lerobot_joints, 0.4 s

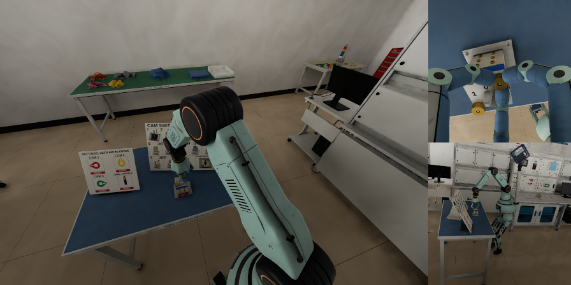R joints -6 35 99 -1 39 158, 499 54 89, 0 0 -100, -87 -49 1, 13, tips 0 -14 132, 15 4 133, -10 10 132. Torso joints 290. Base. Camera 41 164 748, 61 -41 -68, -56 -83 0
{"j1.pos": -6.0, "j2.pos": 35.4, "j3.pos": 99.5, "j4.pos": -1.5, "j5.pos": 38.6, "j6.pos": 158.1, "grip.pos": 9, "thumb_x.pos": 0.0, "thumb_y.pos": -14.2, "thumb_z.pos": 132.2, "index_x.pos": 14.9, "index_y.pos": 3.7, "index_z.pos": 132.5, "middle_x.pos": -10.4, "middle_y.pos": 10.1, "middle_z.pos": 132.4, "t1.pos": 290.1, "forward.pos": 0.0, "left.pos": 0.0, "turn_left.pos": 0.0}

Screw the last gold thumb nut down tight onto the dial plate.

{"j1.pos": -6.0, "j2.pos": 35.3, "j3.pos": 99.6, "j4.pos": -1.4, "j5.pos": 38.4, "j6.pos": 158.3, "grip.pos": 12, "thumb_x.pos": 0.0, "thumb_y.pos": -17.4, "thumb_z.pos": 132.2, "index_x.pos": 18.0, "index_y.pos": 5.6, "index_z.pos": 132.6, "middle_x.pos": -13.3, "middle_y.pos": 12.0, "middle_z.pos": 132.4, "t1.pos": 290.1, "forward.pos": 0.1, "left.pos": 0.0, "turn_left.pos": 0.0}
